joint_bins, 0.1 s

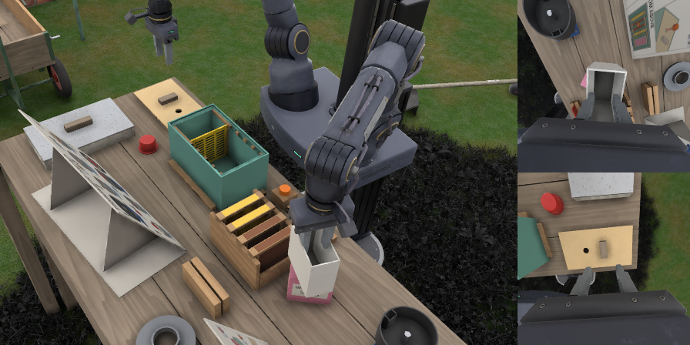R joints -15 11 -29 100 -15 67 -14, 408 -337 183, 0 0 -100, 11 -99 0, 45. L joints 6 21 -27 71 -8 80 45, 449 475 228, 0 1 -100, 97 -26 0, 33. Torso joints 501. Base. Camera 903 936 1049, -40 -59 -71, -85 52 4

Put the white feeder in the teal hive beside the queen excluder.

128 128 128 128 128 128 128 103 117 122 132 139 122 127 132 83 128 128 128 128
